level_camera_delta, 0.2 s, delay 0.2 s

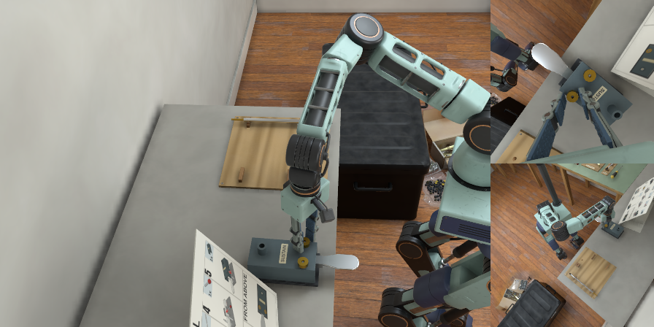R 50 1049 788, -2 100 0, -71 -1 -70, 31. Base. Camera 1957, -6 71 71, 100 9 0

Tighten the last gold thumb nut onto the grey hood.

R500500500502397499500 B500500500
